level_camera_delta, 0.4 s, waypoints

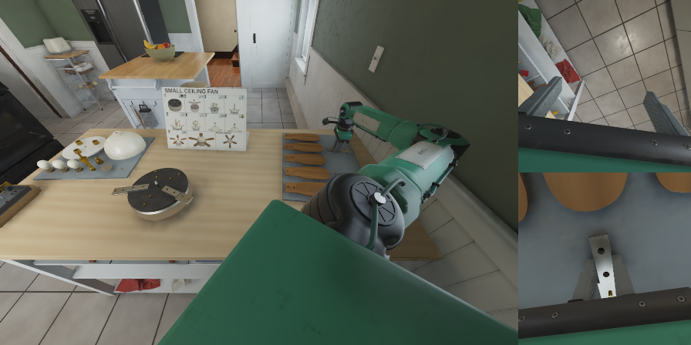R 400 549 721, 0 100 0, 9 0 100, 21. L -617 204 -215, 0 100 0, -57 0 -82, 110. Base. Head -55 45. Camera 571, 0 71 71, 100 0 0

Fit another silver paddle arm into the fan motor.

R498475499500500500479 L500500500500500500500 B500500500
